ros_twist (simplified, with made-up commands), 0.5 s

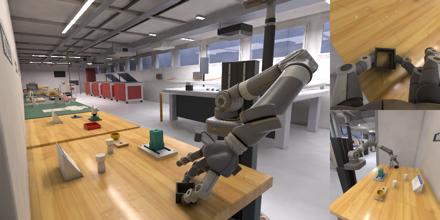R 671 134 30, 38 -57 -73, -80 -60 5, 52, tips 0 -39 176, 30 110 169, 0 36 178, -30 110 168. Base. Camera 1099 422 350, -75 -64 -17, -65 76 -2

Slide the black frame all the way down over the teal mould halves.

twist: {linear: {x: -0.049, y: -0.074, z: 0.085}, angular: {x: 0.00, y: 0.00, z: -0.23}}
gripper: {position: 0.037}
thumb: {thumb_x: 0.000, thumb_y: -0.004, thumb_z: 0.000}
index: {index_x: 0.000, index_y: -0.013, index_z: 0.008}
middle: {middle_x: 0.000, middle_y: 0.005, middle_z: 0.002}
ring: {ring_x: 0.000, ring_y: -0.023, ring_z: 0.013}
cmd_vel: {linear: {x: 0.000, y: 0.000}, angular: {z: 0.000}}
